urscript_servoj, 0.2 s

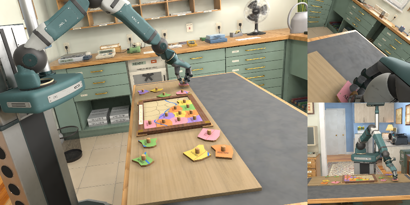R joints -44 48 90 4 15, 522 477 42, -8 13 -99, 85 53 0, 5, tips 15 38 124, 24 58 125, 6 58 125. Torso joints 660. Camera 814 -698 377, -35 87 -34, 94 33 -12
servoj([-0.7654, 0.8353, 1.5707, 0.0734, 0.2585])
rq_move(242)
set_thumb([0.015, 0.038, 0.124])
set_index([0.024, 0.058, 0.125])
set_middle([0.006, 0.058, 0.125])
set_torso([0.660])

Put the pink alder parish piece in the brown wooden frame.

servoj([-0.7372, 0.7548, 1.6237, 0.1070, 0.2361])
rq_move(255)
set_thumb([0.015, 0.041, 0.124])
set_index([0.024, 0.055, 0.125])
set_middle([0.006, 0.057, 0.124])
